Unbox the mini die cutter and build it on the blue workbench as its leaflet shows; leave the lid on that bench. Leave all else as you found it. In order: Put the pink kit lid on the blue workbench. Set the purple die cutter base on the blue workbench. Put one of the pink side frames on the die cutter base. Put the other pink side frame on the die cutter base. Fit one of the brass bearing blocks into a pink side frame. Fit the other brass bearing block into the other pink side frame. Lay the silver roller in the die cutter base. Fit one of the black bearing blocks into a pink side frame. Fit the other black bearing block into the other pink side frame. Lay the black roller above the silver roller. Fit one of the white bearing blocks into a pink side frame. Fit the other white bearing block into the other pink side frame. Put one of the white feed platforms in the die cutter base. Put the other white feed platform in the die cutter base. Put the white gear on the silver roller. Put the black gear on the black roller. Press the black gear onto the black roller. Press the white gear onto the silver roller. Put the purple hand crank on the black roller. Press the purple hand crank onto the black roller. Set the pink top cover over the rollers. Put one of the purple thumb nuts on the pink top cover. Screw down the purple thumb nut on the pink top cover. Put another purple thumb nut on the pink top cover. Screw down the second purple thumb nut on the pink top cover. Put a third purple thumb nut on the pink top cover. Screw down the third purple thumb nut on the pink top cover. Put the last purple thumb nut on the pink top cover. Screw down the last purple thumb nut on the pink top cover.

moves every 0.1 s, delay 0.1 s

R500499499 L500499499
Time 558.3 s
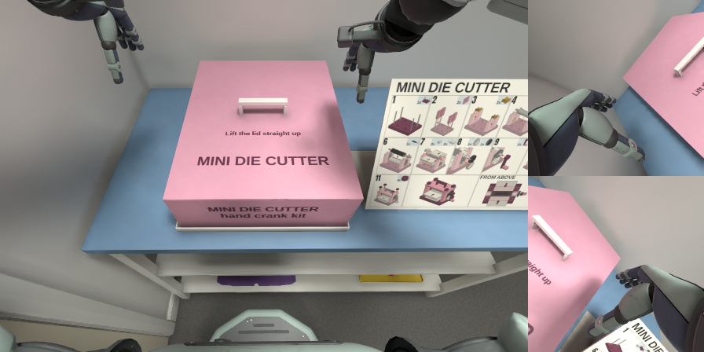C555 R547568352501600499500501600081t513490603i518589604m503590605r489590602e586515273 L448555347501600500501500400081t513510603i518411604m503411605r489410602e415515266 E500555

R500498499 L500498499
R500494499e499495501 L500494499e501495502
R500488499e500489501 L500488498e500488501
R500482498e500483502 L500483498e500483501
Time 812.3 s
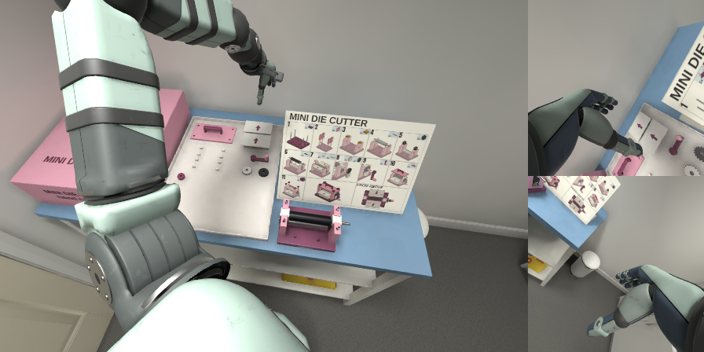C555 R636626222501600500540500592081t513490603i518589604m504590605r490590602e594585144 L504611403500600500467500406076t512505605i518417606m503417605r489416602e461525329 E543555

L480528529501485500500
L486541521500489500500
L492549512500494500500
L496552505
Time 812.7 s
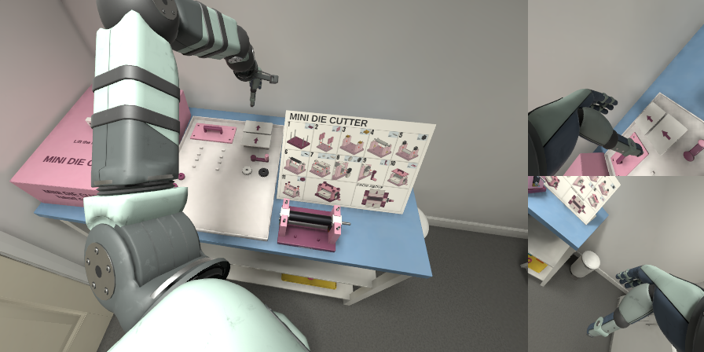C556 R636626222501600500540500592081t513490603i518589604m504590605r490590602e594585144 L497627412500600500484500401076t512505605i518417606m503417605r489416602e466537337 E543555

L498553502501499500500
L498553501
L499551501
L499548501
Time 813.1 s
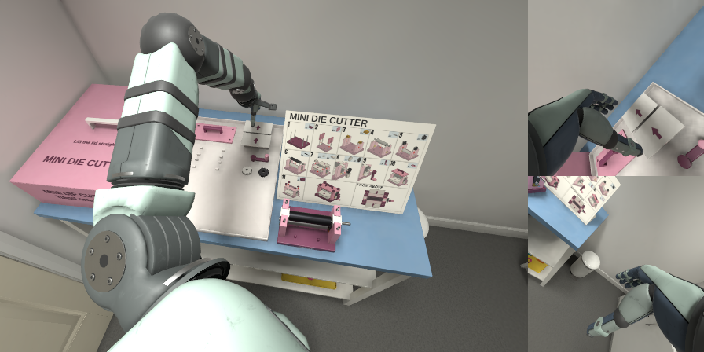C556 R636626222501600500540500592081t513490603i518589604m504590605r490590602e594585144 L497650413500600500485500401076t512505605i518417606m503417605r489416602e470552343 E543555

L499538501500499500500
L499526500
L499513499
hold
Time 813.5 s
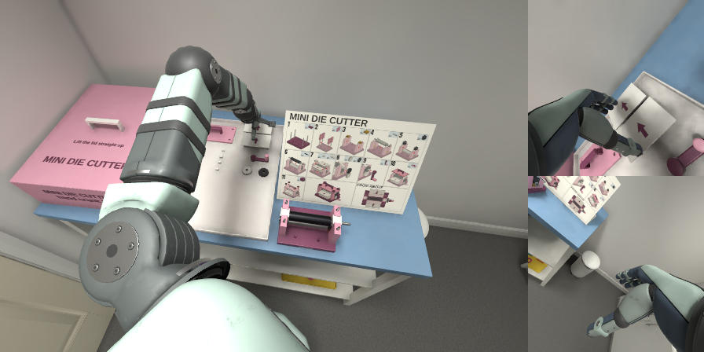C556 R636626222501600500540500592081t513490603i518589604m504590605r490590602e594585144 L496663413500600500486500401076t512505605i518417606m503417605r489416602e473562345 E543555

hold
hold
hold
hold
hold
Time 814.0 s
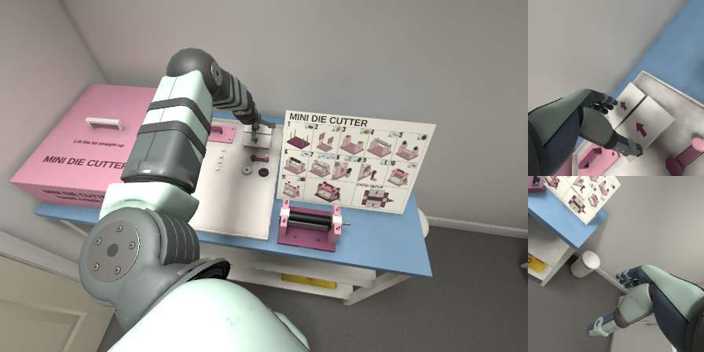C556 R636626222501600500540500592081t513490603i518589604m504590605r490590602e594585144 L496663414500600500486500401076t512505605i518417606m503417605r489416602e473562345 E543555

hold
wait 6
L499507495501500499500
L499515491
L498517491501501499500
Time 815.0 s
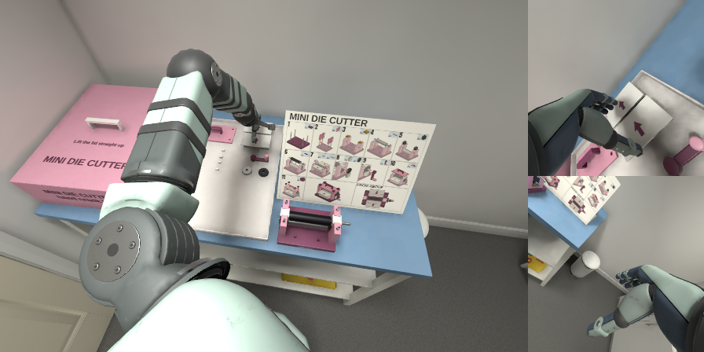C556 R636626222501600500540500592081t513490603i518589604m504590605r490590602e594585144 L496666412501600501486501401076t512505605i518417606m503417605r489416602e473563345 E543555

L499515493
L499512496
L499510498
hold
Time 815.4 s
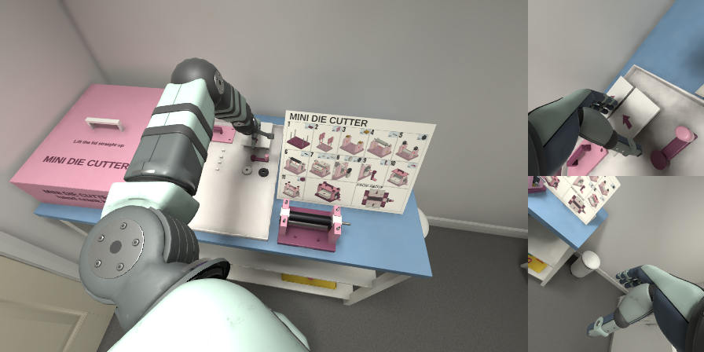C556 R636626222501600500540500592081t513490603i518589604m504590605r490590602e594585144 L496672410501600501485501401076t512505605i518417606m503417605r489416602e474567345 E543555

hold
L500499499
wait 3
L499500500
hold
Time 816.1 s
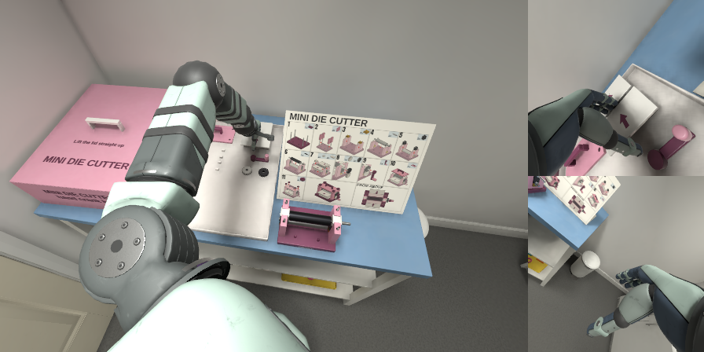C556 R636626222501600500540500592081t513490603i518589604m504590605r490590602e594585144 L496672410501600501485502401076t512505605i518417606m503417605r489416602e474568345 E543555

L499501499
L499502499
L499502499
L499502497
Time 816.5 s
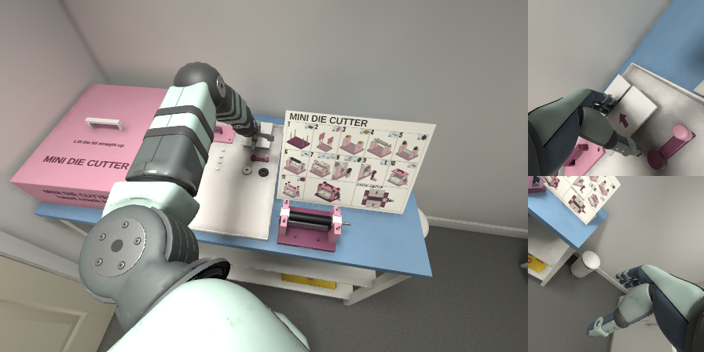C556 R636626222501600500540500592081t513490603i518589604m504590605r490590602e594585144 L496673410501600502485502401076t512505605i517417606m503417605r489416602e474568345 E543555

L499501494
L498501493
L497501494
L498501494i500501500
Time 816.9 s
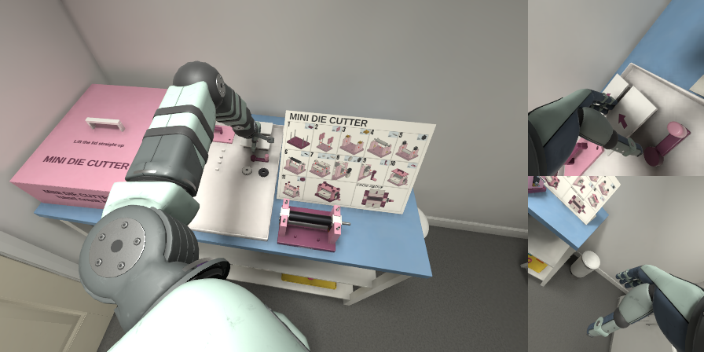C555 R636626222501600500540500592081t513490603i518589604m504590605r490590602e594585144 L496673408501600502485502401077t512505605i517416605m504416605r489416602e473568345 E543555

L499501494
L498501494
L498500495
L499499497
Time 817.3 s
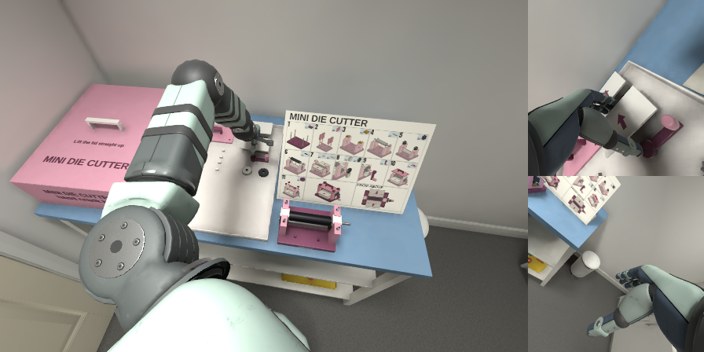C556 R636626222501600500540500592081t513490603i518589604m504590605r490590602e594585144 L495674406501600502485502401076t512505605i517417605m504416605r489416602e473567345 E543555

hold
L499499499
hold
hold
L499491500
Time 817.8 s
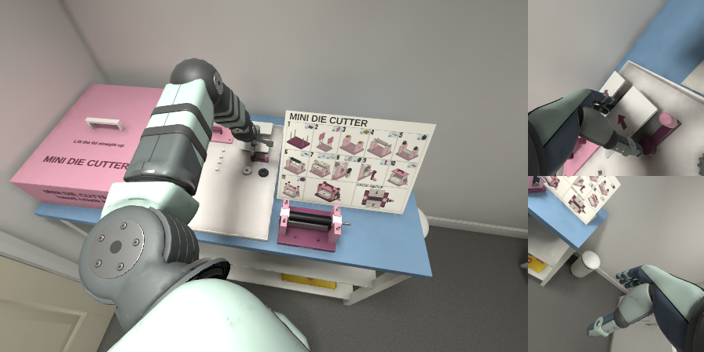C556 R636626222501600500540500592081t513490603i518589604m504590605r490590602e594585144 L495674406501600501485502401076t512505605i517417605m504416605r489416602e473567345 E543555

L499483501
L500480505
L500482510499499500500
L500488509
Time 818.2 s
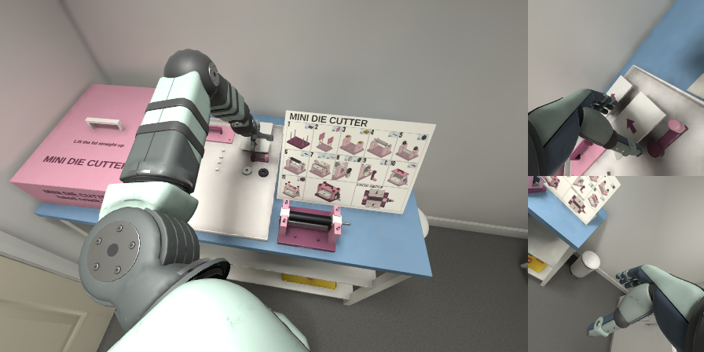C555 R636626222501600500540500592081t513490603i518589604m504590605r490590602e594585144 L496667408501600501486501401076t512505605i517417605m504416605r489416602e472562345 E543555

hold
L499499500
hold
hold
hold
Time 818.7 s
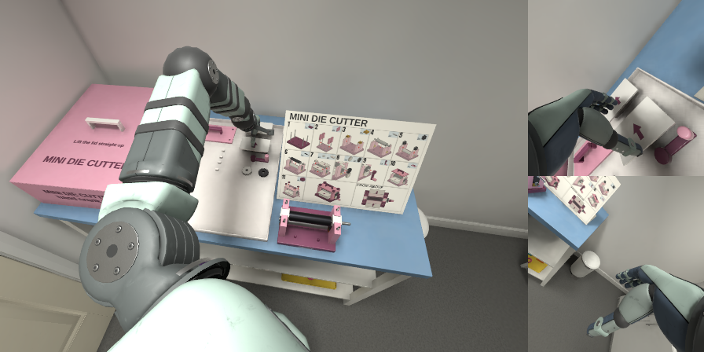C556 R636626222501600500540500592081t513490603i518589604m504590605r490590602e594585144 L496666409501600501486501401076t512505605i517417605m504416605r489416602e472561345 E543555

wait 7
L499506496500502500500
L498512493500503500500
L498515494500503500500
L499515497
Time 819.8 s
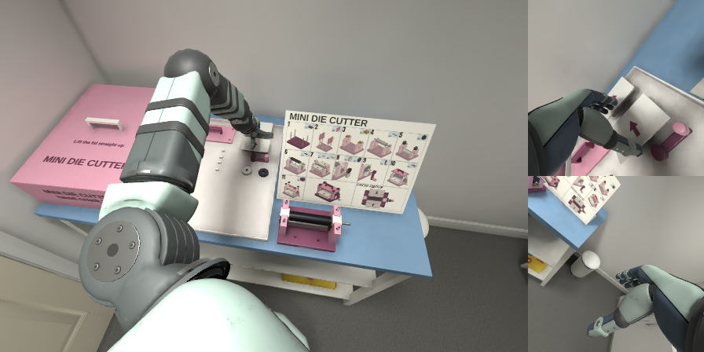C556 R636626222501600500540500592081t513490603i518589604m504590605r490590602e594585144 L495669407501600501483501401076t512505605i517417605m504416605r489416602e472564345 E543555

L500515499
L499514499
L499508500
hold
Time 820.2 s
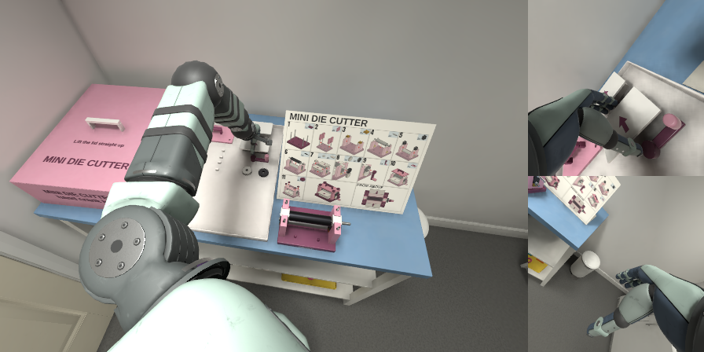C556 R636626222501600500540500592081t513490603i518589604m504590605r490590602e594585144 L495676407501600500482501402076t512505605i517417605m504416605r489416602e473569345 E543555

L500499499
Lt500498500i500501500m500501500r500501500
Lt500495500i500505500m500505500r500505500
hold
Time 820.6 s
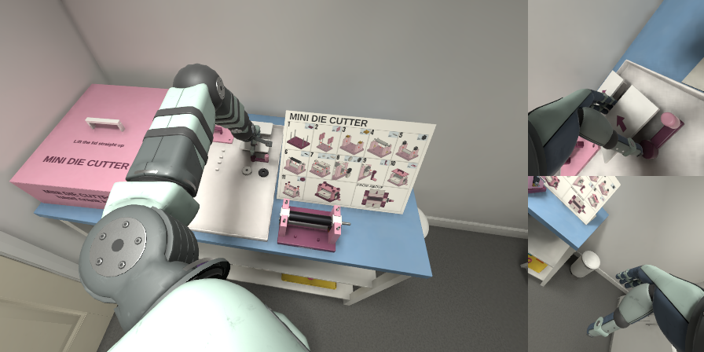C556 R636626222501600500540500592081t513490603i518589604m504590605r490590602e594585144 L495676407501600501482501402074t512504605i517418605m504417605r489417602e473569345 E543555

Lt500496500i500504500m500505500r500505500
Lt500496500i500504500m500505500r500505500
Lt500496500i500504500m500505500r500505500
Lt500496500i500504500m500505500r500505500
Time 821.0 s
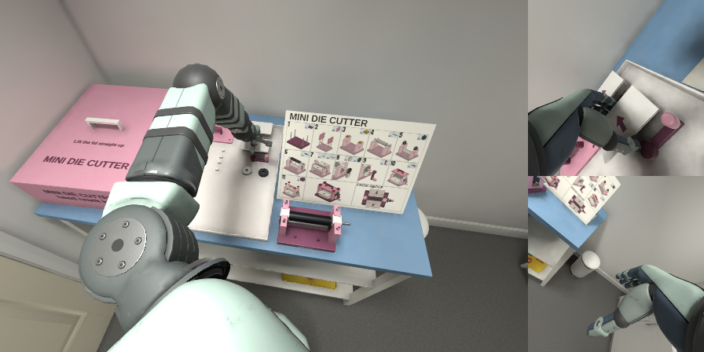C556 R636626222501600500540500592081t513490603i518589604m504590605r490590602e594585144 L495676407501600501482501402063t512499605i517423605m504423605r489423602e473569345 E543555

Lt500501500i500499500m500501500r500505500
Lt500495500i500501500r501500500
Lt500489500i500504500m500501499r500501500
Lt500485500i500507500m500503499r500502500
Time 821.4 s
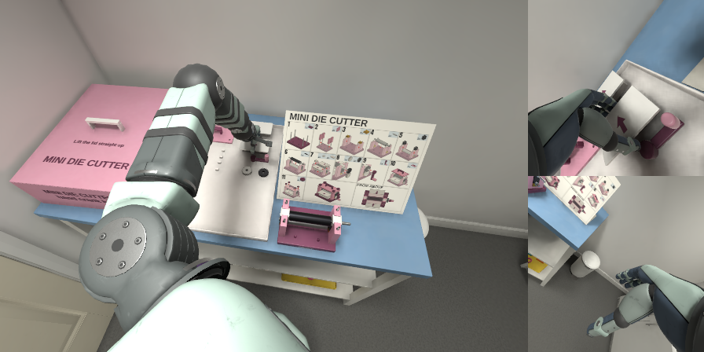C556 R636626222501600500540500592081t513490603i518589604m504590605r490590602e594585144 L495676407501600500482501402061t513498604i517424605m504425605r490425602e473569345 E543555

Lt500487500
Lt500486500i500508500m500506500
hold
hold
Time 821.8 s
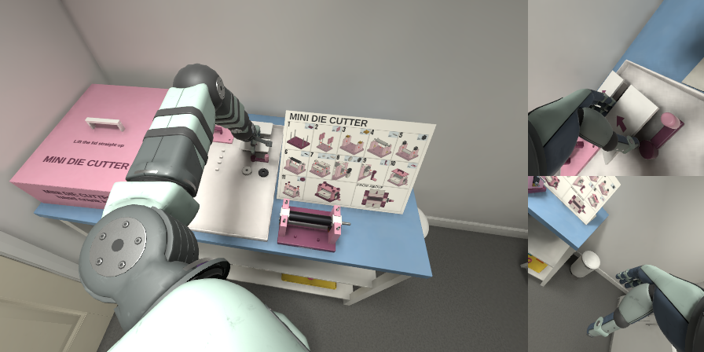C556 R636626222501600500540500592081t513490603i518589604m504590605r490590602e594585144 L495676407501600500482501402058t513497605i517426605m503426605r489425602e473569345 E543555

hold
hold
L499498499
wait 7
L499489499
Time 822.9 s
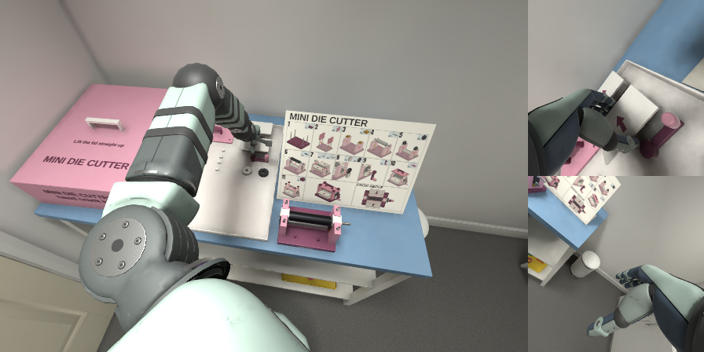C556 R636626222501600500540500592081t513490603i518589604m504590605r490590602e594585144 L495675407501600500482501402058t513497605i517426605m503426605r489425602e473569345 E543555

L499478499
L499472498
L498472497499501500500
L497474493499506500500
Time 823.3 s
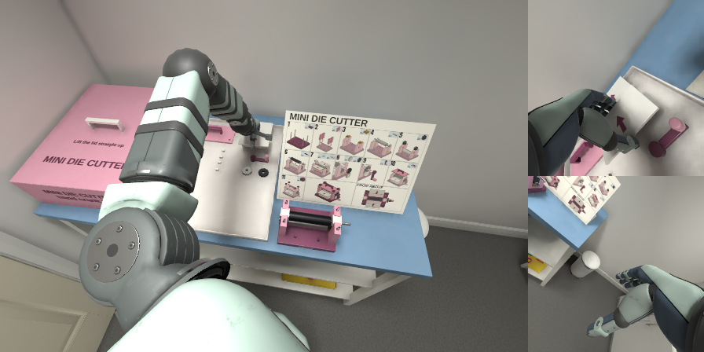C556 R636626222501600500540500592081t513490603i518589604m504590605r490590602e594585144 L495665407501600500482500402058t513497605i517426605m503426605r489425602e470559345 E543555

L495478488500511500500
L494487483500515500500
L494495481500518500500
L494499481500519500500
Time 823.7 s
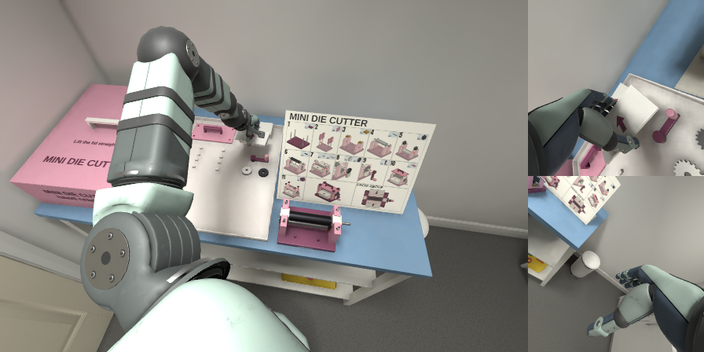C555 R636626222501600500540500592081t513490603i518589604m504590605r490590602e594585144 L494659401501600500461501408058t513497605i517426605m503426605r489425602e464552343 E543555

L494500481500519500500
L494500480500519500500t499486500m500504500r501503500
L494500480500519500500
L493500480500518500500
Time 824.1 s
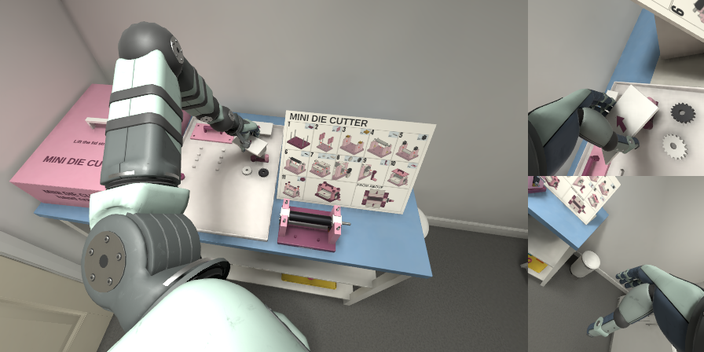C556 R636626222501600500540500592081t513490603i518589604m504590605r490590602e594585144 L491659392501600500437501422059t513497605i517426605m503426605r490425602e458551342 E543555

L494499481500518499500e487501498
L494499481500519499500
L493500481500519500500
L494500481500518500500
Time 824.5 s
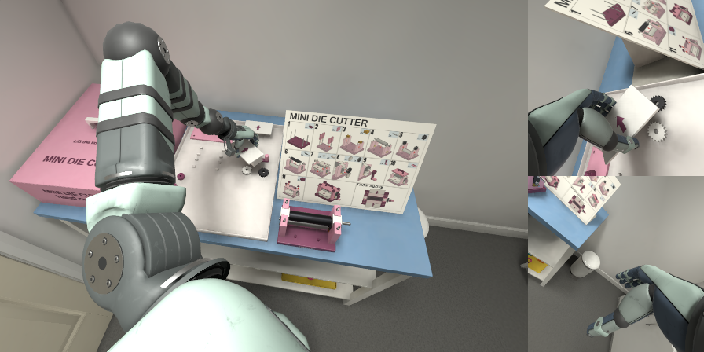C556 R636626222501600500540500592081t513490603i518589604m504590605r490590602e594585144 L489659384502600500418501443059t513497605i517426605m503426605r490425602e454550341 E543555

L495500480500518500500
L494499480500519500500
L494499480500519500500
L494499481500519500500
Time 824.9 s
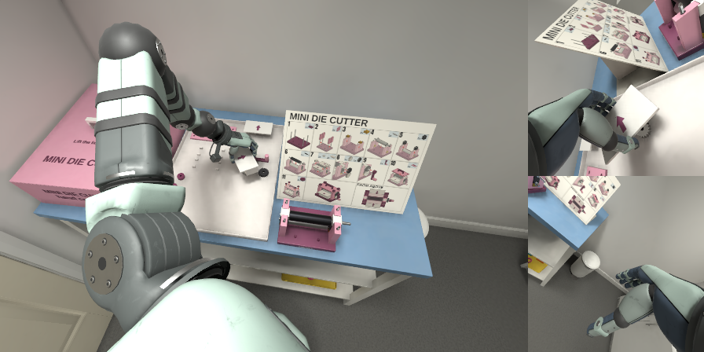C556 R636626222501600500540500592081t513490603i518589604m504590605r490590602e594585144 L487659376502600500405502468059t513497605i517426605m503426605r490425602e453550341 E543555

L494500480500519500500
L494501481501518500500
L494503481500518500500
L494505481500518500500
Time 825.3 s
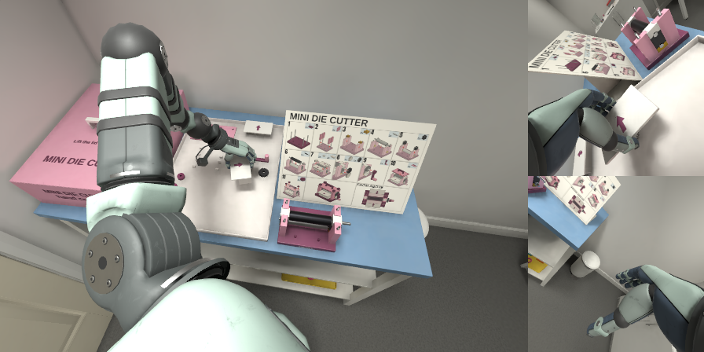C555 R636626222501600500540500592081t513490603i518589604m504590605r490590602e594585144 L484660368502600500400502495059t513497605i517426605m503426605r490425602e454551341 E543555

L494506481500519500500
L494508480500519500500
L494510480500518500500
L495511481500518500500
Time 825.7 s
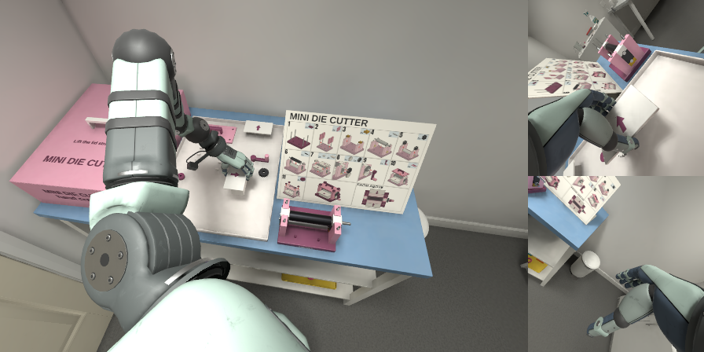C556 R636626222501600500540500592081t513490603i518589604m504590605r490590602e594585144 L482663360502600500403502523059t513497605i517426605m503426605r490425602e457554343 E543555

L495511482500518500500
L494511482500518500500
L494511482500517500500
L496508485500514500500
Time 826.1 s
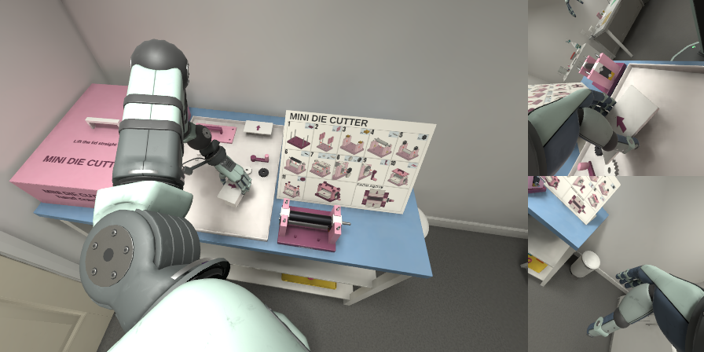C556 R636626222501600500540500592081t513490603i518589604m504590605r490590602e594585144 L480669352502600499412502548059t513497605i517426605m503426605r490425602e462559344 E543555

L497505490500510500500
L498502495
L499500498500501500500
hold
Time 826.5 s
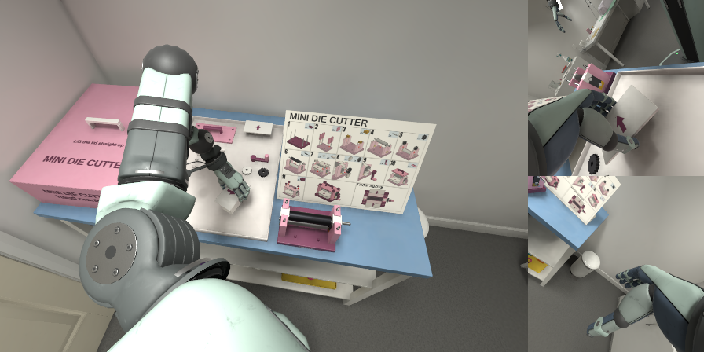C555 R636626222501600500540500592081t513490603i518589604m504590605r490590602e594585144 L479670350502600499417502555059t513497605i517426605m503426605r490425602e464560345 E543555

L499500499
hold
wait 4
L500504500501501499500
L500510501
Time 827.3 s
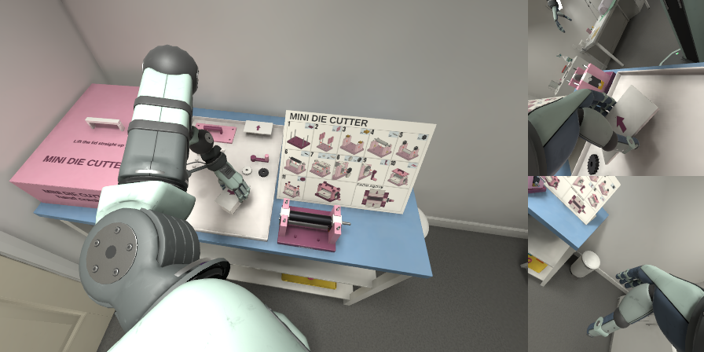C555 R636626222501600500540500592081t513490603i518589604m504590605r490590602e594585144 L479671350502600500417502556058t513497605i517426605m503426605r490425602e464561345 E543555

L500513501501500499500
L500511501501500499500
L500506500
hold
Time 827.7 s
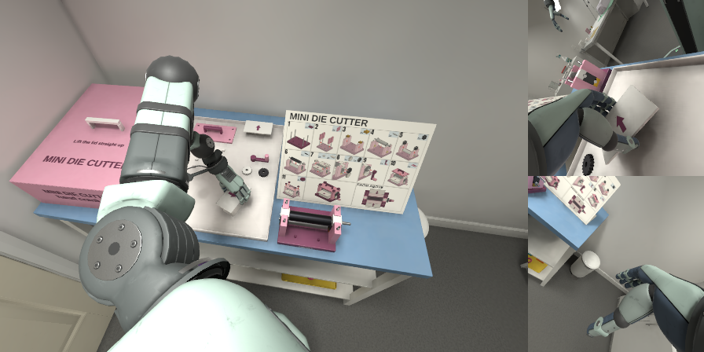C556 R636626222501600500540500592081t513490603i518589604m504590605r490590602e594585144 L479675350503600501417502556058t513497605i517426605m503426605r490425602e463566345 E543555

hold
Lt500491500i500505500m500503499r499502500
Lt500498500i500501500m500501500r500501500
Lt500501500i500499500m500499500r500499500
L499501500
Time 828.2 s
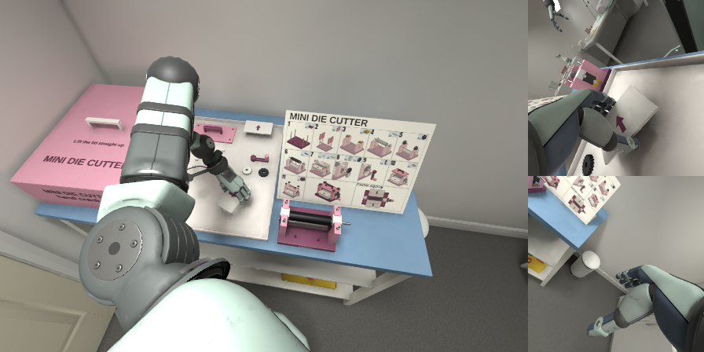C555 R636626222501600500540500592081t513490603i518589604m504590605r490590602e594585144 L479675350503600501417502556060t513498604i517425605m503426605r490425602e463566345 E543555

Lt500501500i500499500m500499500r500498500
Li500499500m500498500
Lt500503500i500496500m500496500r500496500
L500499499t500507500i500492500m500492500r500493500
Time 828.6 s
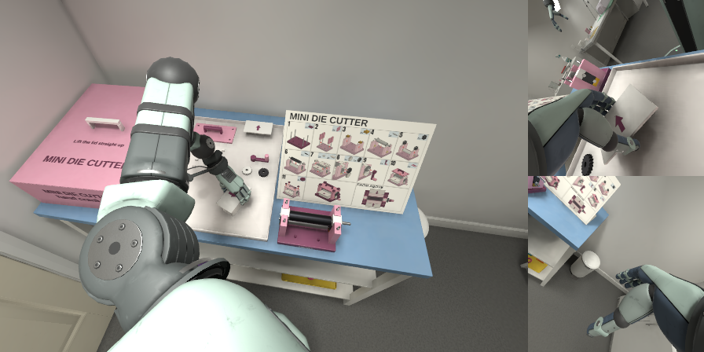C556 R636626222501600500540500592081t513490603i518589604m504590605r490590602e594585144 L479676350503600501417502556063t513499604i517423605m503424605r490423602e463566345 E543555

Lt500506500m500493500r500493500
Lm500495500
hold
hold
L499498499
